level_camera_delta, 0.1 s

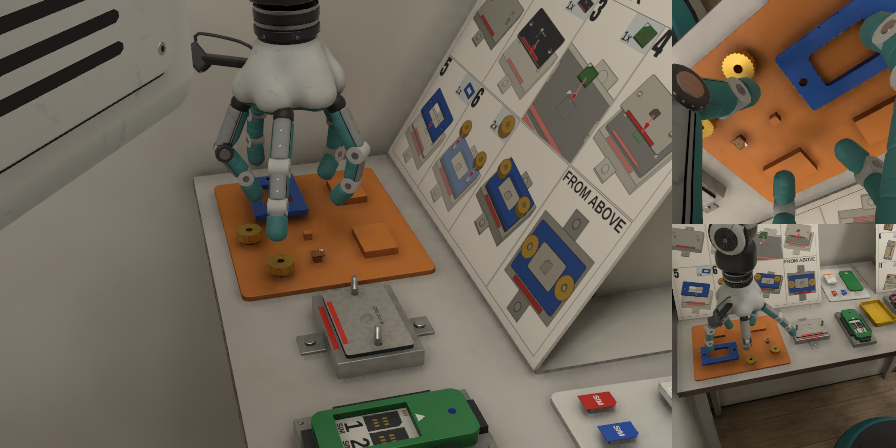R -46 366 720, 0 100 0, 97 0 24, 72, tips 0 -39 147, 78 -25 146, 28 38 147, -27 38 147, -111 -36 130. Camera 427, -1 50 87, 100 1 0

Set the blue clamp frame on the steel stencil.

R484500537501500500501t500501499i500500500m500501500r500501500l500500500
